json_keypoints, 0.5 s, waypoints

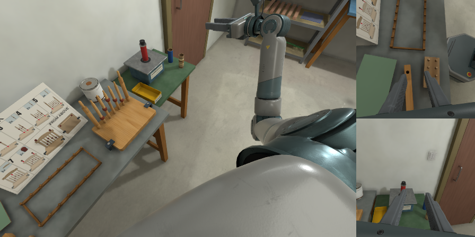R 651 -546 457, 94 16 -30, 17 -99 0, 44. L 400 563 148, 17 -42 -89, -81 -57 12, 42. Base. Camera 114 -37 806, 48 -30 -83, -53 -85 0
{"right": {"points": [538.0, -565.7, 492.6, 645.2, -514.5, 456.5, 656.2, -578.0, 456.5]}, "left": {"points": [379.9, 613.9, 254.7, 374.8, 545.6, 151.4, 425.0, 581.1, 144.0]}, "base": [0.0, 0.0, 0.000]}

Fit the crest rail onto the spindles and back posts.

{"right": {"points": [537.9, -565.4, 493.0, 645.1, -514.2, 456.8, 656.1, -577.7, 456.7]}, "left": {"points": [348.2, 680.9, 217.5, 344.6, 629.2, 104.9, 396.5, 663.0, 104.7]}, "base": [0.0, 0.1, 0.000]}
